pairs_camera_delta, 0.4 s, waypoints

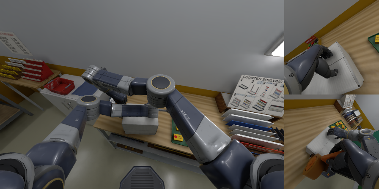R -144 46 600, -18 67 72, 98 4 20, 15, tips 17 29 124, 19 60 124, 5 59 125, -12 50 118, -17 32 81. L 72 141 725, 0 67 74, -4 74 -67, 53, tips 15 -14 124, 21 -82 125, 4 -84 125, -12 -85 122, -28 -87 109. Base. Head 0 47. Camera 838, 0 -67 -74

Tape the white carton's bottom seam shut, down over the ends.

R: position x=+16 y=-5 z=-3 rotation rx=-0.2 ry=+0.0 rz=-0.1 grip=-15 thumb thumb_x=+1 thumb_y=+45 thumb_z=-23 index index_x=+2 index_y=-19 index_z=-9 middle middle_x=+0 middle_y=-14 middle_z=-7 ring ring_x=+0 ring_y=-1 ring_z=-1 little little_x=+0 little_y=+0 little_z=+1 | L: position x=-1 y=+6 z=+5 rotation rx=-0.3 ry=-0.4 rz=+0.3 grip=+5 thumb thumb_x=+0 thumb_y=+4 thumb_z=+1 index index_x=+0 index_y=-2 index_z=+0 middle middle_x=+0 middle_y=+0 middle_z=+1 ring ring_x=+0 ring_y=+0 ring_z=+0 little little_x=+0 little_y=+0 little_z=+0 | base forward=+0 left=+0 turn_left=+0.0
